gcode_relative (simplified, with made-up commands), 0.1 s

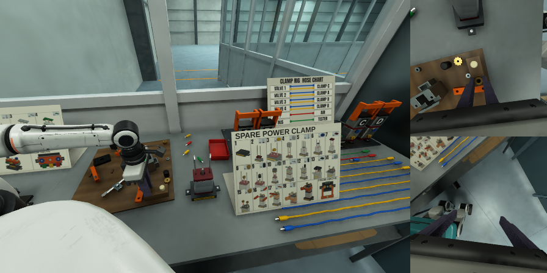R 260 -310 327, 0 0 -100, 0 -100 0, 128. L 276 417 52, 0 0 -100, -71 -70 0, 23. Base. Head 36 36. Camera 141 51 538, 65 48 -59, 59 -81 0

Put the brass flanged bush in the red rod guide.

T2 G91 G1 X2.5 Y-1.8 Z11.0 A0.0 B0.0 C0.0 S0.0
